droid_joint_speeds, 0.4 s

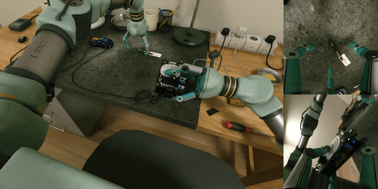R joints 44 30 -46 111 -77 50 -65, 434 56 159, -6 100 -1, 0 -1 -100, 57, tips 0 -9 145, 41 33 146, -35 32 146. L joints 96 20 -112 41 -98 87 -14, 701 250 44, 14 -2 -99, 98 -13 14, 99, tips 0 61 147, 47 -28 146, -49 -28 147. Torso joints 222. Camera 97 25 488, 58 20 -79, 33 -94 0

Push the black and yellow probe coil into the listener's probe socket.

[0.00, 0.00, 0.00, 0.00, 0.00, 0.00, 0.00, 0.71, 0.000, 0.000, 0.000, 0.000, 0.000, 0.000, 0.000, 0.000, 0.000, -0.01, -0.05, -0.01, 0.02, -0.03, -0.04, 0.12, 0.53, 0.000, -0.027, 0.000, -0.031, 0.019, -0.027, 0.029, 0.017, -0.020, 0.000]
